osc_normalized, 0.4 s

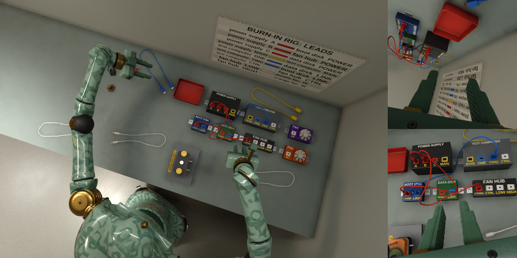R 650 -122 272, 49 28 -82, 49 -87 0, 21. L 699 393 219, 45 -68 -58, 83 56 -1, 41. Base. Camera 449 -38 1272, 15 11 -98, 61 -80 1

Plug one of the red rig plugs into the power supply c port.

[0.000, 0.000, 0.000, 0.000, 0.000, 0.000, 0.61, 0.000, 0.000, 0.000, 0.000, 0.000, 0.000, 0.25, -0.225, 0.542, -0.079]
